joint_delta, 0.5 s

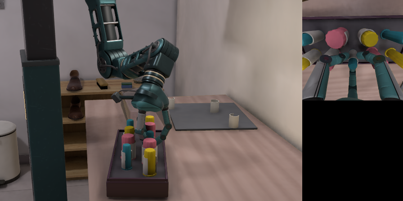R joints 71 10 103 -37 -95 -121, 138 -374 867, -1 0 -100, 77 64 0, 22, tips 0 -19 152, 18 10 152, -17 10 152. Torso joints 722. Base. Camera -190 -1309 1279, 32 90 -29, 94 -33 1

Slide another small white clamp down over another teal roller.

R492512549492448468517t500489500i509505500m491506500 B500500500
